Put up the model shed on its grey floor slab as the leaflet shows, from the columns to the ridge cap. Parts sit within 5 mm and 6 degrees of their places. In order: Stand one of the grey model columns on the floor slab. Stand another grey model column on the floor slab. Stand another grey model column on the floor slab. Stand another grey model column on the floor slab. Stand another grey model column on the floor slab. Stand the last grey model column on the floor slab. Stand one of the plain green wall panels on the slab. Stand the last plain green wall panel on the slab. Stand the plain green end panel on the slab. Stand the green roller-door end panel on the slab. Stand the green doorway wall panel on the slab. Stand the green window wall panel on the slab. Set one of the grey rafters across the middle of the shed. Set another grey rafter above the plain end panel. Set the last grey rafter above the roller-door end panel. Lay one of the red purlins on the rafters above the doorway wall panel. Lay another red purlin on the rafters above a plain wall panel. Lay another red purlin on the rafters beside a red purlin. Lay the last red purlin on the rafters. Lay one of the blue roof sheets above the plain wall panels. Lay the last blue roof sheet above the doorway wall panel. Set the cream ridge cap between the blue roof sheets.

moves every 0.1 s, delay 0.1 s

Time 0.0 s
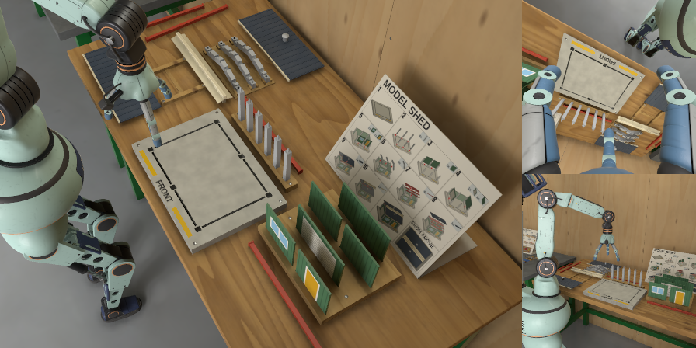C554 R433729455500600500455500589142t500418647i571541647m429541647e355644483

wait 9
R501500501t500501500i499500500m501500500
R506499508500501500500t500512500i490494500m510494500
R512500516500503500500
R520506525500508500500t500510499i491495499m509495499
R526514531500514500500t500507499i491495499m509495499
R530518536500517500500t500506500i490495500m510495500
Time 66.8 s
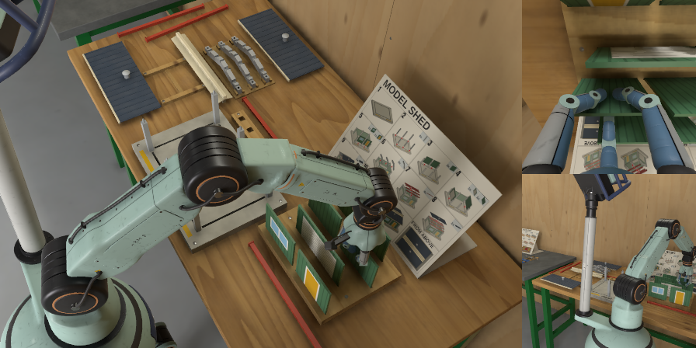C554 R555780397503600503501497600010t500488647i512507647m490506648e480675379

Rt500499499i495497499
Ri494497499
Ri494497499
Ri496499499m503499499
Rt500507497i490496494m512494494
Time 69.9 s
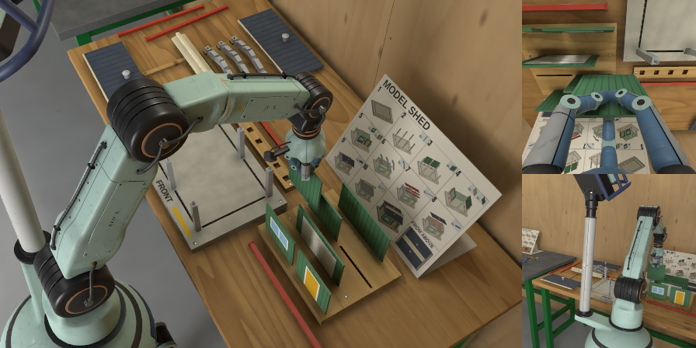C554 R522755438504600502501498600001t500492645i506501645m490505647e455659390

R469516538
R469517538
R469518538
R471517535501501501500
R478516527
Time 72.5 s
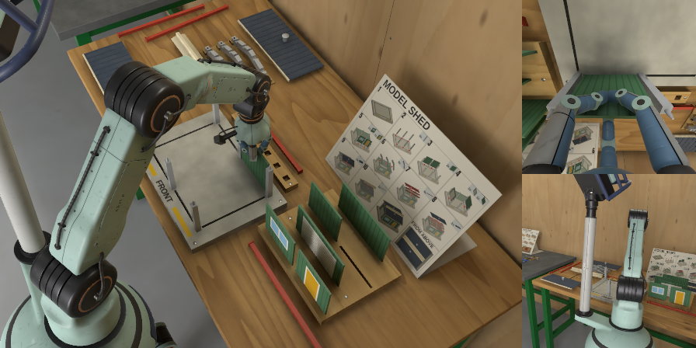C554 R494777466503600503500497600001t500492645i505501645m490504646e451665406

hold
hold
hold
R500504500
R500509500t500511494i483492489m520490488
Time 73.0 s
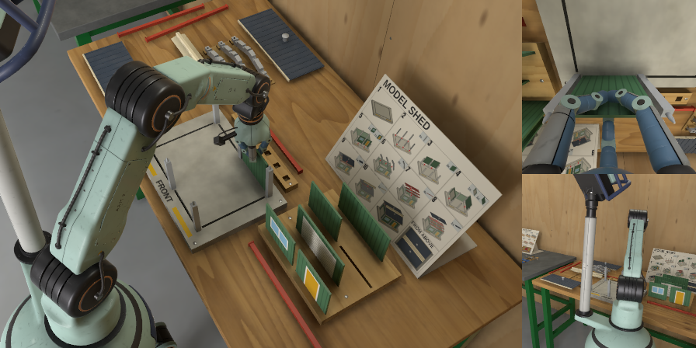C554 R494778466503600502500498600001t500492645i505501645m490504647e451665406

R500507500t500504498i494497497m507496497
Rt500499500i501500500m499500500
R500501500t500497500i503501500m498501500
Rt500495499i504503499m496502499
Rt500491501i510507501m492505499
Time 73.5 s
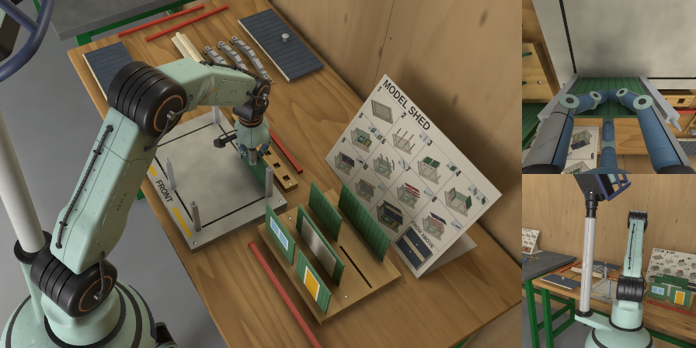C554 R494780466503600502500498600006t500489645i508502645m487506647e452666407

Rt500490501i510508501m493505499
Rt500494501m496504500
Rt500498501
hold
R500498500t500496500i504503500m497502500
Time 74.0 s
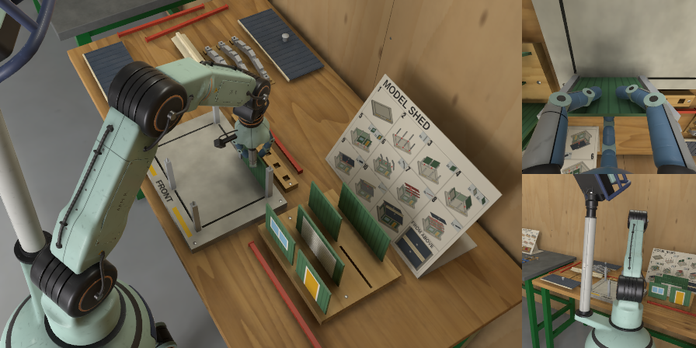C554 R494780466503600502500498600026t500479646i518510646m481511646e452666407

R500490500t500496500
R500480500
R500472499
R503469498
R510474492
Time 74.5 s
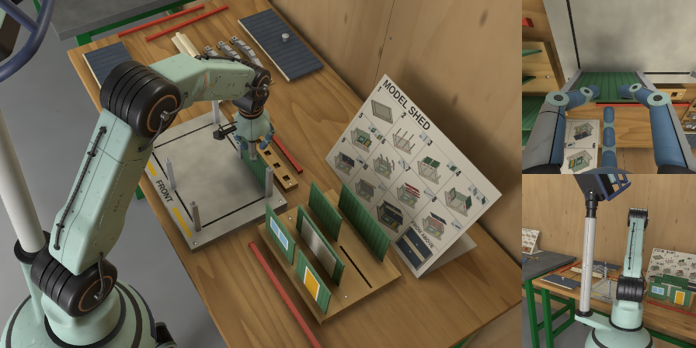C554 R494771466503600503500497600034t500475646i522512646m478513646e450663405

R518481485
R527488476500501500500
R535493469
R539498466
R540502465
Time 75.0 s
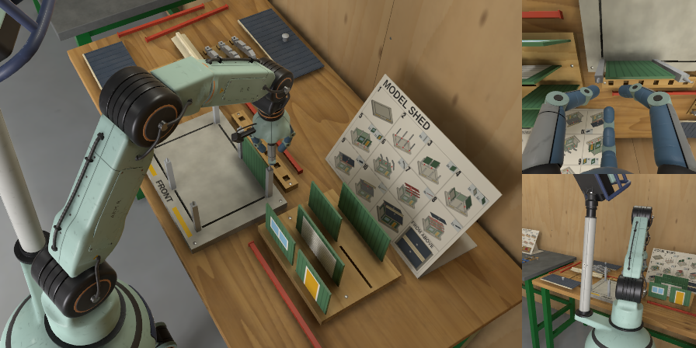C554 R507763454503600503500497600034t500475646i522512646m478513646e451661398

R541503465
R540502465
R538503466499501500500
R536504468
R531506474500501499500
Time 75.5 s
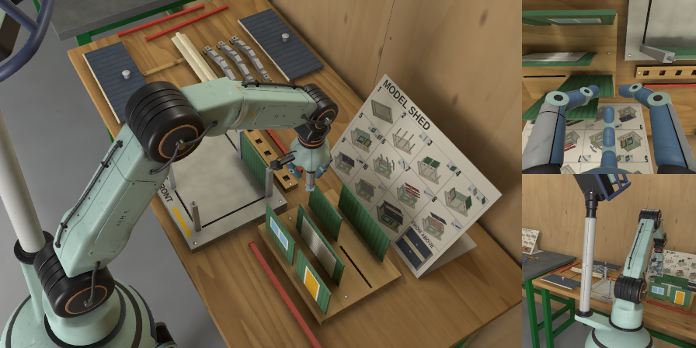C554 R529764436502600503501497600034t500475646i522512646m478513646e461664392

R523508480
R513509488
R505509496
hold
R500502500
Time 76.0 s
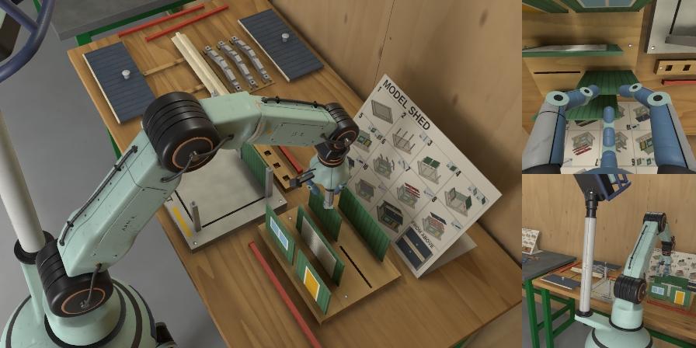C554 R537769429503600503502497600034t500475646i522512646m478513646e467668390

hold
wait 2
R499506500
R499514499
R500521499
R500524499
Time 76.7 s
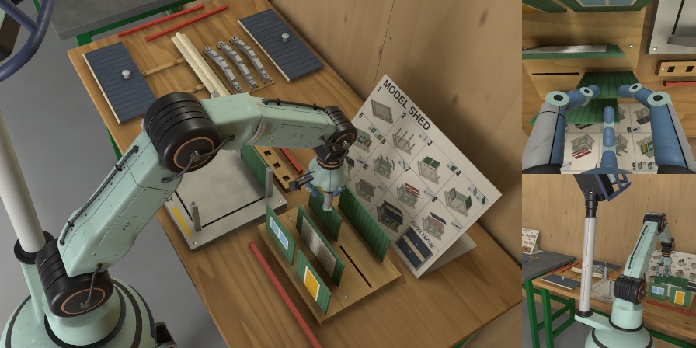C554 R537772429503600503502497600034t500475646i522512646m478513646e468668391

R500520500
R500513500
R500506500
hold
hold
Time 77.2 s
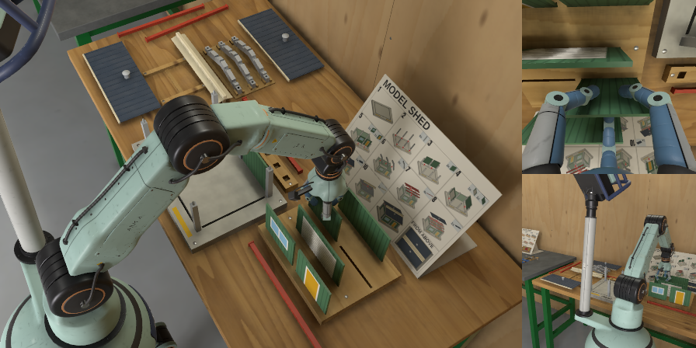C554 R537780428503600503502497600034t500475646i522512646m478513646e471672392

Rt500505500i497498500m504498500
hold
Rt500505500i497498500m504498500
Rt500505500i496498500m504498500
Rt500505500m504498500
Rt500505500i496498500m504498500
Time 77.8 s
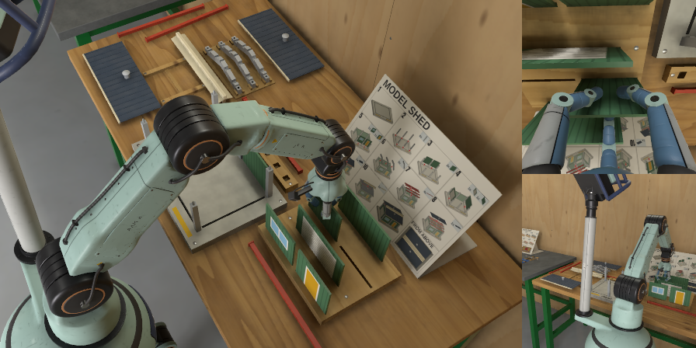C554 R537780428503600503502497600024t500482646i518510646m482510646e471671392

Rt500505500i496498500m504497500
Rt500505500i496498500m504497500
Rt500505500i496498500m504497500
Rt500505500i496498500m505498500
Rt500499500i496498500m501500500
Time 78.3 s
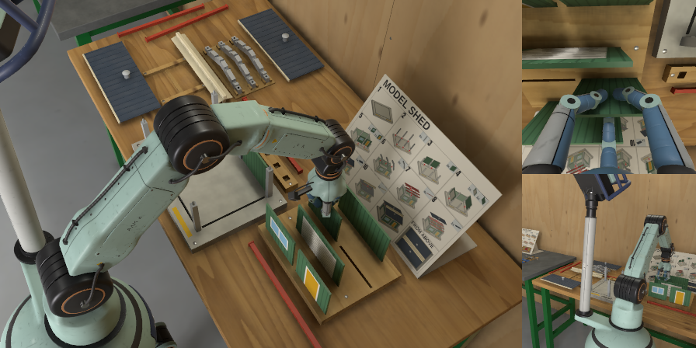C554 R537780428503600503502497600010t500489647i513507646m488507647e471671392

Rt500499499i496498500m500500499
Ri496497500
Ri495497500
Ri495497500
Rt500503499i495498497m505497498
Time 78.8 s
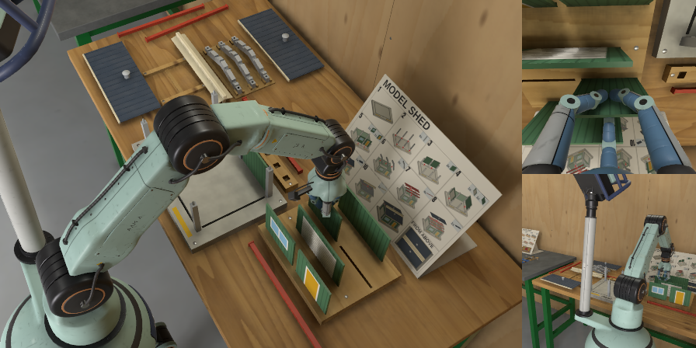C554 R537780428503600503502497600007t500489646i508504647m488507647e471671392

Rt500510495i487493490m515492492
Rt500516491i480489483m523487485
R500499500t500516490i478488482m523487483
R500493500
R499486501
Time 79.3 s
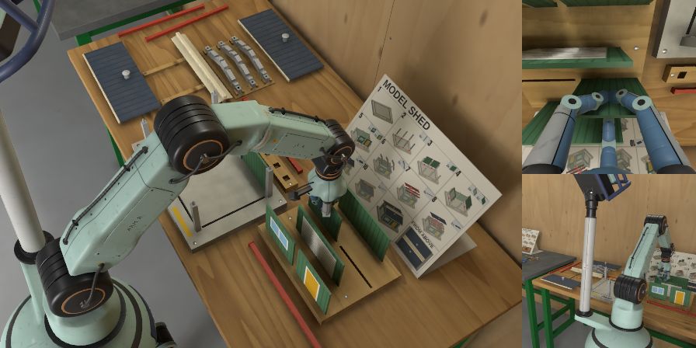C554 R537780428503600503502497600001t500492645i506502645m490505646e471671392

R497483505
R495483511
R491487522
R486492533
R482496541
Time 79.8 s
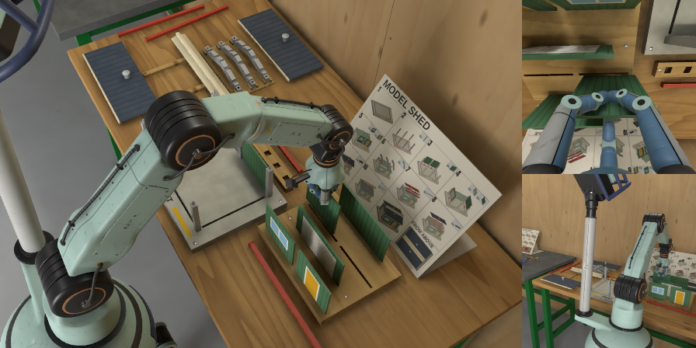C554 R535772433503600503502497600001t500492645i506502645m490505646e467669393

R480497546
R478498547
R477498547
R474498546
R472498544
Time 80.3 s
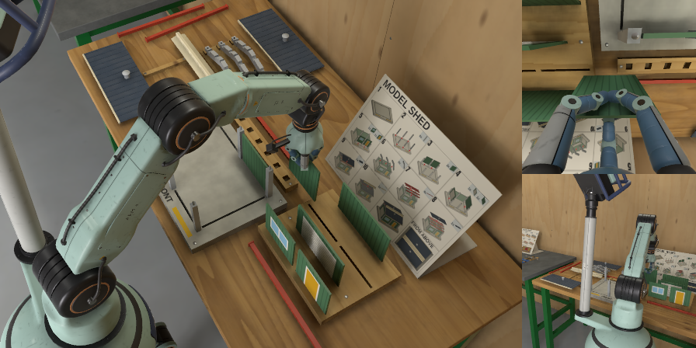C554 R524771457503600502502498600001t500492645i506502645m490505646e463672403

R469499541
R466499540
R464498537
R462498535
R461498532
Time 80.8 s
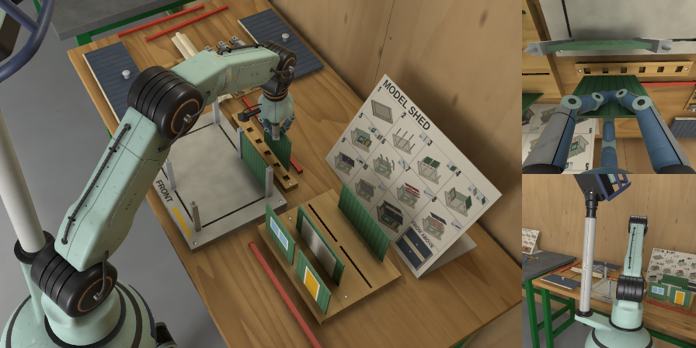C554 R506770479503600502502498600001t500492645i506502645m490505646e457674414

R459499532
R460500530
R462501528
R470503522
R478506516
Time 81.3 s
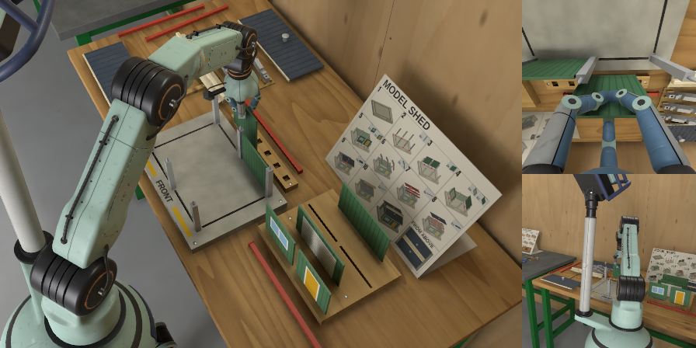C554 R485770496503600502502498600001t500492645i506502645m490505646e448676422

R487508509
R495509504
hold
hold
hold
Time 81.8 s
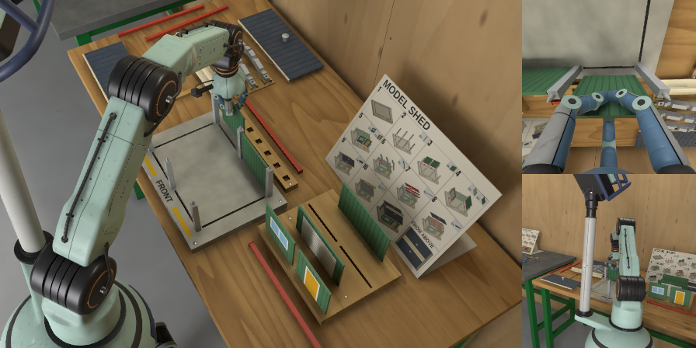C554 R478773500503600502502498600001t500492645i506502645m490505646e446678425

hold
hold
R496501497
R491502494499500500500
R491502493
R493501495
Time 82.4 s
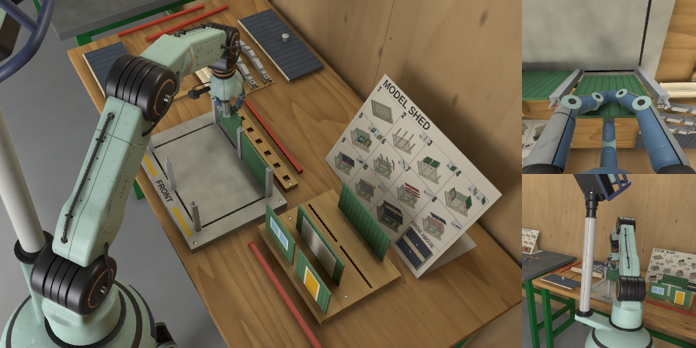C554 R476774499503600502501498600001t500492645i506502645m490505646e445677424

R496502498
R499504500
R500506500
R500505500
R500506500
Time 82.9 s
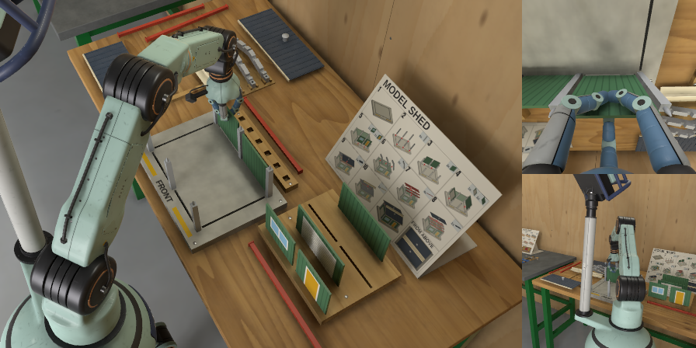C554 R475776498503600502502498600001t500492645i506502645m490505646e444676424

R500507500
R500505500
hold
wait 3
R500504500
R500509500t500512493i483491488m517490489
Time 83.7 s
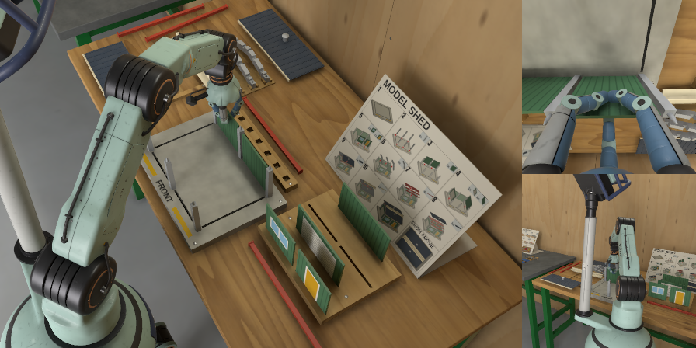C554 R475778498503600502502498600001t500492645i506502645m490505646e445677425

R500507500t500504498i494497497m506497497
Rt500499500i501500500m499500500
Rt500497500i503502500m498501500
Rt500495500i504502500m497502500
R500501500t500491501i510507501m492505500
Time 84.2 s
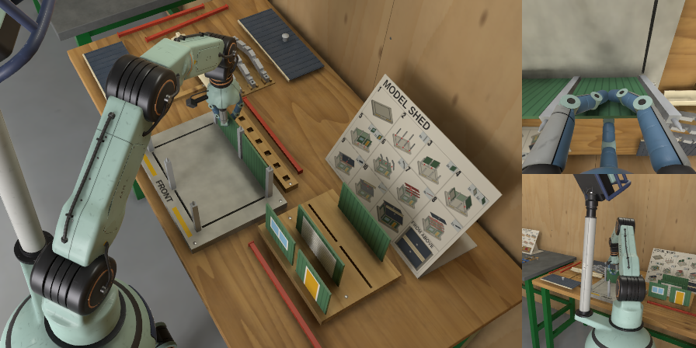C554 R475780498503600502502498600005t500490645i507502646m488507646e445678425

Rt500491501i510507501m492505500
Rm496503500
Rt500497500
Rt500498500
R500498500t500495501i504503500m498501501
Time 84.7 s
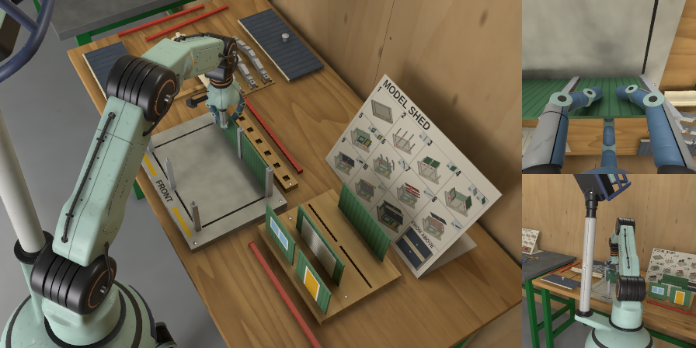C554 R475780498503600502502498600026t500480646i518510646m481511646e445678425

R500490500
R500480500
R501472499m499501500
R503469498
R509473492
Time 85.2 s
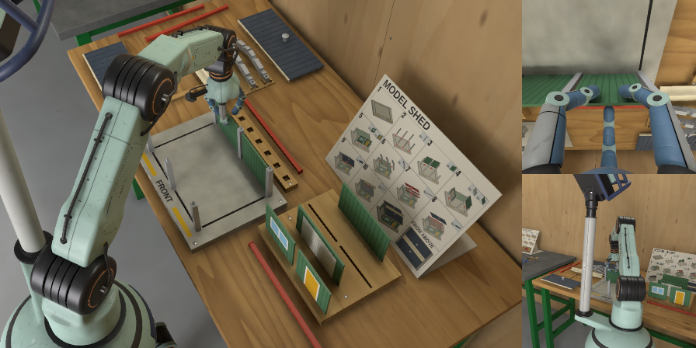C554 R475773498503600502502498600033t500475647i522512646m479512647e444675423

R517479484
R527487475
R535492468
R539497464
R539500464
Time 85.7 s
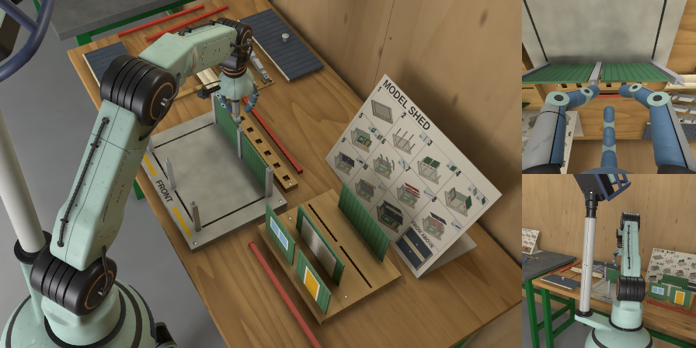C554 R486763488503600502501498600034t500475647i522513647m479513647e447669415

R539501464
R539501464
R540501464
R539501464
R540501463
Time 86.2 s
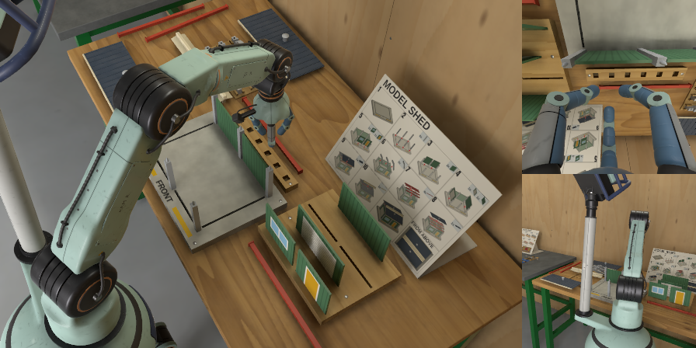C554 R507763468503600502501498600034t500475647i522513647m479513647e455667406

R539501464
R539501464
R540501464
R539501464
R539501465
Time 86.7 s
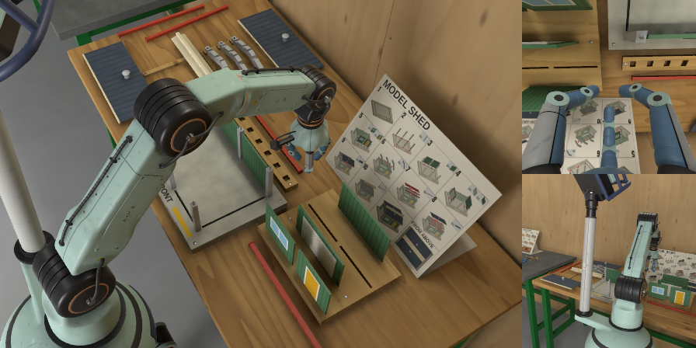C554 R529764449503600502502498600034t500475647i522513647m479513647e464669399

R539501464
R539502465
R538502465
R535503467
R529505473
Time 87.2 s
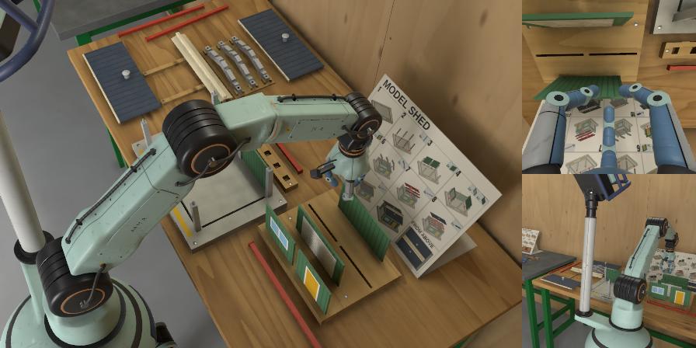C554 R550764430503600502502498600034t500475647i522513647m479513647e475675392

R523507479
R513509489
R505509495
R501505499
R500502500
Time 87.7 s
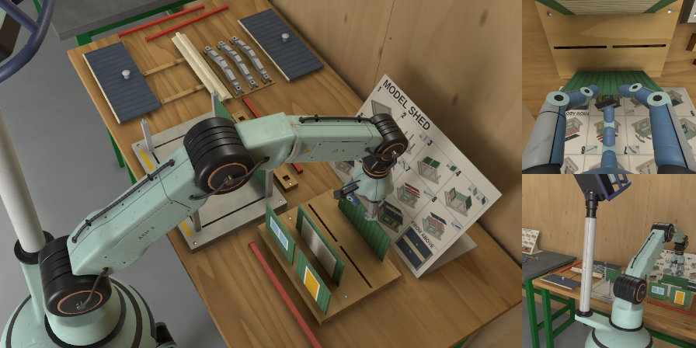C554 R561768421503600502502498600034t500475647i522513647m479513647e481681389

R500501500501500500500
R500500500
hold
hold
hold
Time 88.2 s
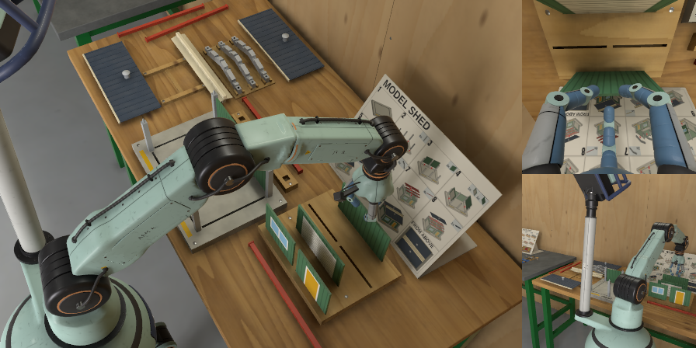C554 R561769421503600503501497600034t500475647i522513647m479513647e481681389

R499507501
R499514502
R499521502
R500523502
R500518501
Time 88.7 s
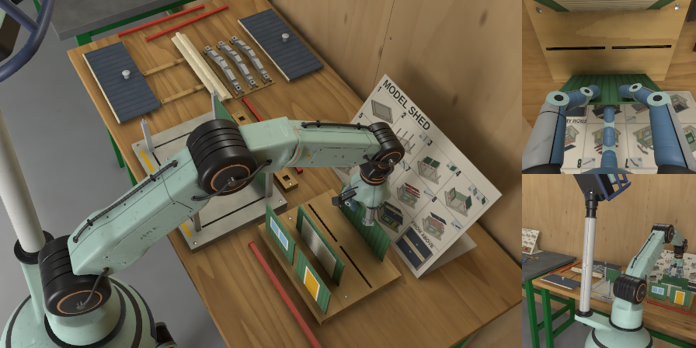C554 R560775421503600503502497600034t500475647i522513647m479513647e482683390

R500512500
R500506500
R500502500
hold
Rt500505500i496498500m505497500
hold
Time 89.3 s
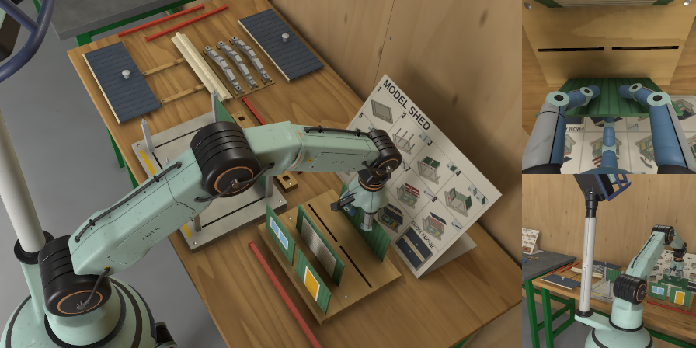C554 R560780421503600503502497600034t500475647i522513647m479513647e484685390

Rt500506500i496498500m505497500
Rt500505500i496497500m505497500
Rt500505500i496497500m505497500
Rt500505500i496497500m505497500
Rt500505500i495498500m505497500
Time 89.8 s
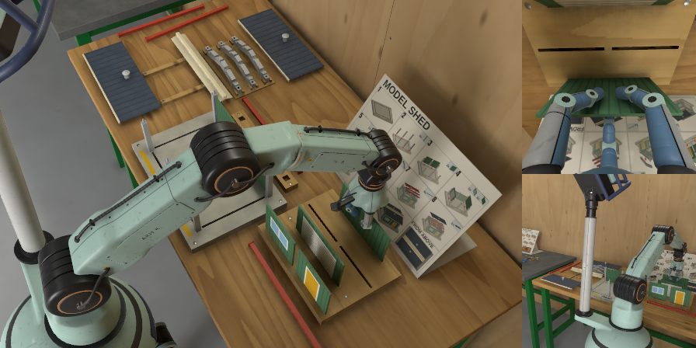C554 R560780421503600503502497600018t500484647i516509647m486508647e484685390

Rt500505500i495498500m505497500
Rt500506500i495498500m505497500
Rt500500499i495497500m501499499
Rt500499499i495497499
Ri494497499
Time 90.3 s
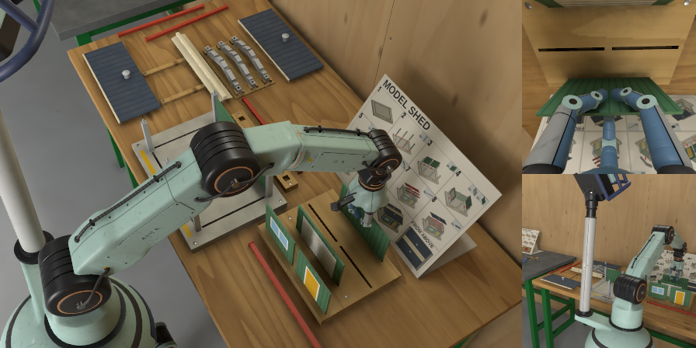C554 R560780421503600503502497600008t500489648i511506647m489506648e484685390

Rt500501500m503499499
Rt500508497i490495494m512494494
Rt500515492i482491487m521489487
Rt500518489i477488481m526485481
R500499500i478490483
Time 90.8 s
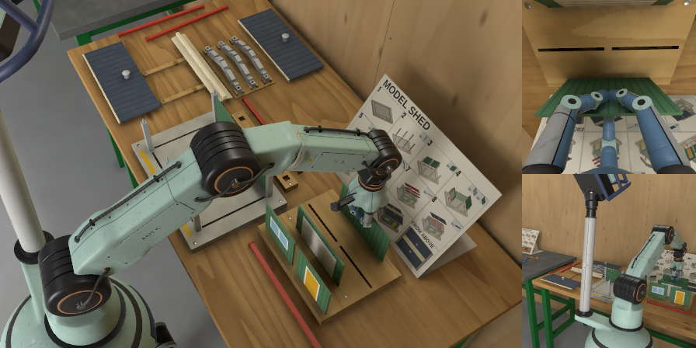C554 R560780421503600503502497600002t500492645i506502645m490506647e484685390

R500492500m525485481
R499485500i479490485
R495483502i479491485
R489484505499498500500
R481487510499493500500
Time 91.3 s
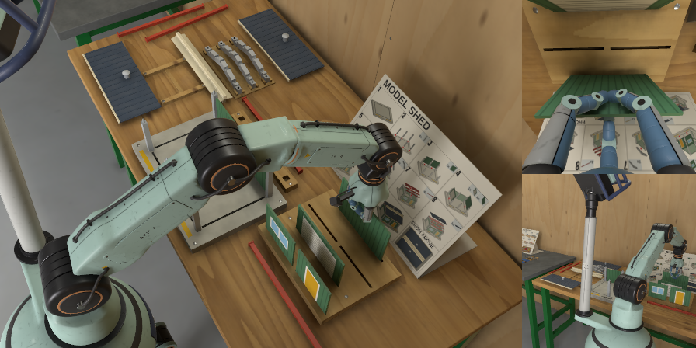C554 R559774422503600503501497600001t500492645i506501645m490506647e482683390

R475492513500488500500
R474496512500485501500
R476497512500484501500i479492485
R477498512499483501500
R477499512499483501500
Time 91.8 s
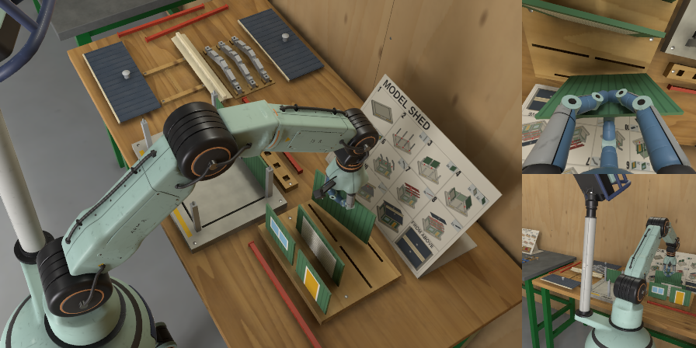C554 R546771428502600503477498597001t500492645i506501645m490506647e474674391

R476499511500483500500
R476499510500483500500
R476498509500483501500
R475499509500483501500
R474499507500483500500t500517490i479493486m525484481
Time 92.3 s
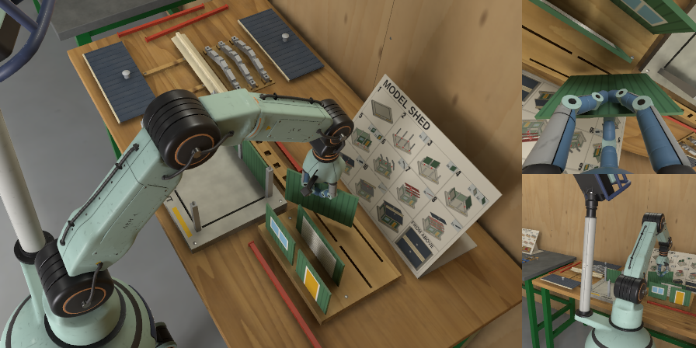C554 R533770434501600503447498585001t500492645i506501645m490506647e467669393

R474499506500482500500
R475498504500483501500
R475499503500483501500
R474499502500483500500
R474499501500483500500
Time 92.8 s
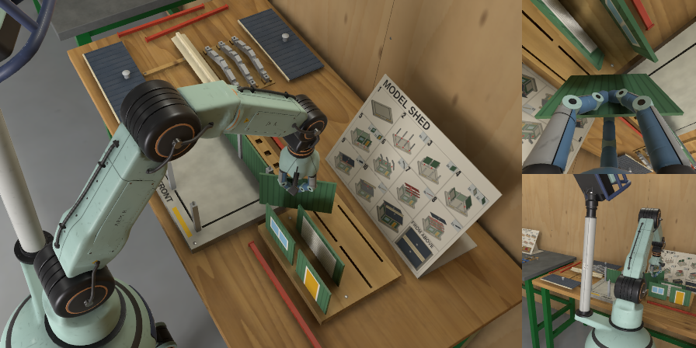C554 R519770436500600503423498563000t500492645i506502645m490506647e459663392

R474499500500483501500
R474499498500484501500
R474498498500483500500t500517489i479494487
R474498497500483500500
R474499496500483501500
